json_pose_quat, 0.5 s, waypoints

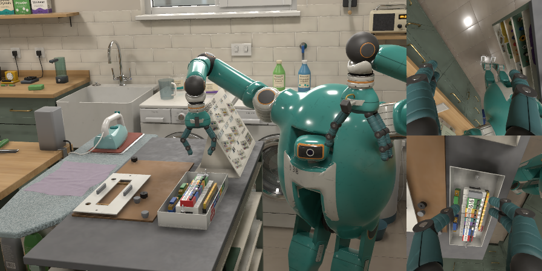R 275 -358 1053, -1 3 -100, -67 75 3, 53, tips 0 -35 145, 12 34 147, -12 35 147. L 410 306 1241, 0 0 -100, 0 -100 0, 126, tips 0 75 145, 12 -74 147, -12 -74 147. Base. Camera 1468 836 1647, -68 -67 -30, -69 72 -5
{"right": {"position": [0.275, -0.358, 1.053], "rotation": [0.002, 0.356, -0.934, -0.014], "gripper": 0.053, "thumb": [0.000, -0.035, 0.145], "index": [0.012, 0.034, 0.147], "middle": [-0.012, 0.035, 0.147]}, "left": {"position": [0.410, 0.306, 1.241], "rotation": [0.001, 1.000, 0.001, 0.001], "gripper": 0.126, "thumb": [0.000, 0.075, 0.145], "index": [0.012, -0.074, 0.147], "middle": [-0.012, -0.074, 0.147]}, "base": [0.000, 0.000, 0.000]}

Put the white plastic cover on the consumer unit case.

{"right": {"position": [0.274, -0.358, 1.053]}, "left": {"position": [0.409, 0.305, 1.241]}, "base": [-0.025, -0.019, 0.000]}
